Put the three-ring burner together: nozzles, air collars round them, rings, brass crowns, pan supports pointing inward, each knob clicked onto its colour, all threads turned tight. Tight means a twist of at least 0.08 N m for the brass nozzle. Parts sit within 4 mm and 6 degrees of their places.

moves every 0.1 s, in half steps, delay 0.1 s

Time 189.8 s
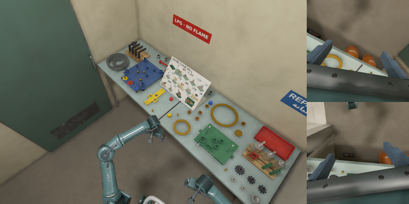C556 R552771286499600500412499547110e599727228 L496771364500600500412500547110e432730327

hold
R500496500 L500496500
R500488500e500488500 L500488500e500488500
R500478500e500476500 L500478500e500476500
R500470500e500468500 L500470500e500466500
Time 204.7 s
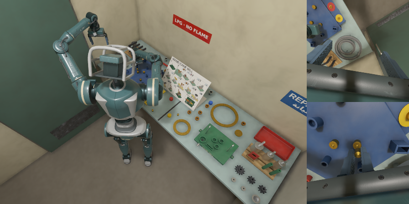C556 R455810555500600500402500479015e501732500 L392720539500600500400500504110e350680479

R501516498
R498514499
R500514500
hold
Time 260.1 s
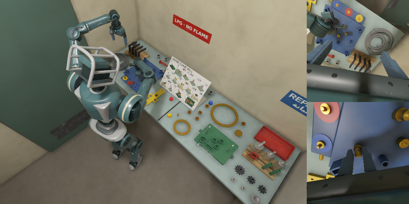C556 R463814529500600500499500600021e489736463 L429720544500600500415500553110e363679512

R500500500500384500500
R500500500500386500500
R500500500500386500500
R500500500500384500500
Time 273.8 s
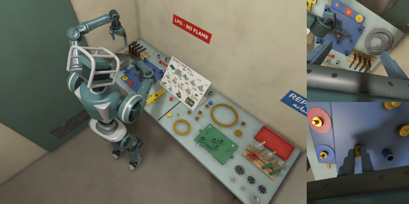C556 R463814530500600500567500574015e489736463 L429720544500600500415500553110e363680512

R500500497500614500500e499490502
R500500497500614500500
R500502497500614500500
R500502497500614500500
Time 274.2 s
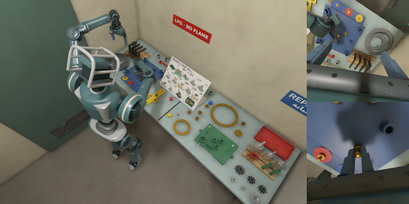C556 R463814530500600500600500496015e489735463 L429720544500600500415500553110e363679512

R498502496500616500500
R498502496498616499500
R497502498499616502500
R497502498500614500500
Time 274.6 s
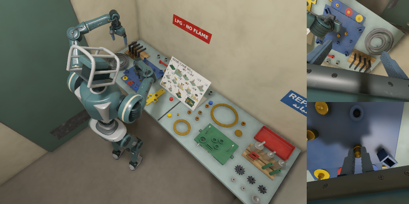C556 R463814530500600500560500420015e489734463 L429720544500600500415500553110e363679512

R497502498500614500500
R497502498499614502500
R497502498499614502500
R498502499500606500500
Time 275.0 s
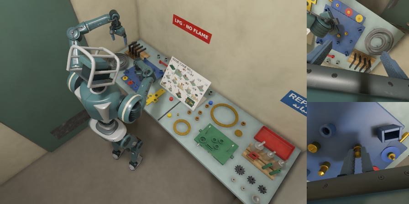C556 R463815529500600500476500403015e488733464 L429720544500600500415500553110e363679512

R498502499500568500500
hold
hold
hold
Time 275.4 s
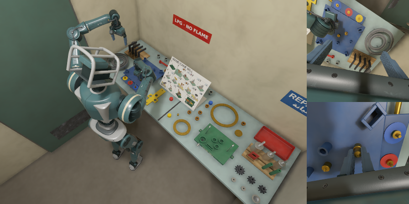C556 R463815529500600500440500420015e488733464 L429720544500600500415500553110e363679512

R498500499500500500519
hold
hold
hold
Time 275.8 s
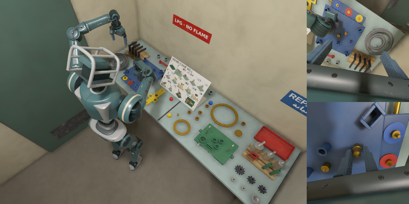C556 R463815529500600500440500420034e488733464 L429720544500600500415500553110e363679512

R503480500
R502446497500498500500e513454500
R519434479500484500500e542440487 Le500498500
R547450448500464500500
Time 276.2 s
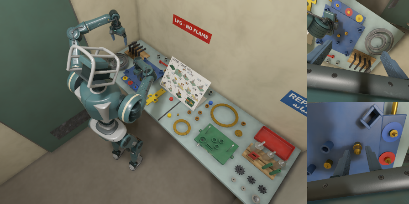C556 R463807528500600500442500419034e493725462 L429720544500600500415500553110e363679512

R570476425500448500500
R579500417500440500500
R579514412498438499500
R579516412498436499500
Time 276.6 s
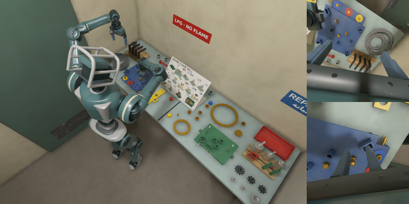C556 R478803512500600501478501403034e515718449 L429720544500600500415500553110e363679512

R581518411497436500500
R581518411497438500500
R579518412498438499500
R578518414498438499500e554496413
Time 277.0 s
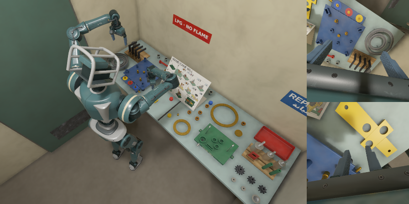C556 R496807492500600500526500403034e531717431 L429720544500600500415500553110e363679512

R579518412498438499500e547494408
R579516412500438500500e544510400
R579516412500438500500e539520389
R578518411498438499500e529528389
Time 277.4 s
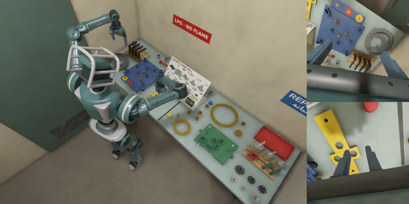C556 R514811472500600501568501426034e541719408 L429720544500600500415500553110e363679512

R579518412498436499500e519528389
R579518412498436499500e509522396
R577516413498438499500e502524396
R572516419498442499500
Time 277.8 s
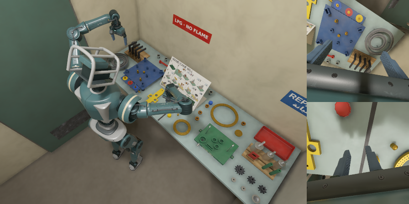C556 R531814452500600501594500466034e543725384 L429720544500600500415500553110e363679512

R565514428498450499500
R554510443500458500500
R533508463499472502500
R515504484498488499500
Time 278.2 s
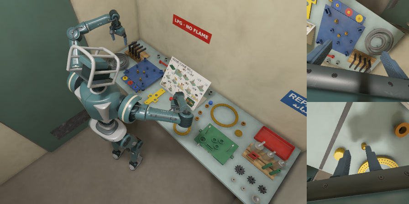C556 R544817438500600501600500501034e541727371 L429720544500600500415500553110e363679512

hold
R500500500500500500500
hold
hold
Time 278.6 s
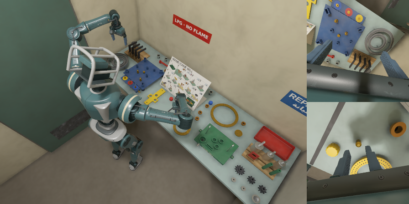C556 R545817437500600500600500504034e541727371 L429720544500600500415500553110e363679512

R501526506
R503550510
R502550507
R500538503
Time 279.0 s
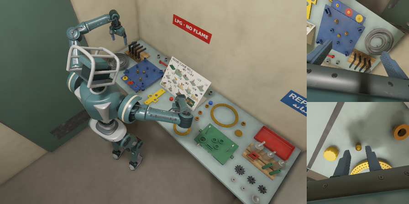C556 R546824438500600500600500504034e542729376 L429720544500600500415500553110e363679512

R500520500
hold
R500500500
hold
R500500500500500500476
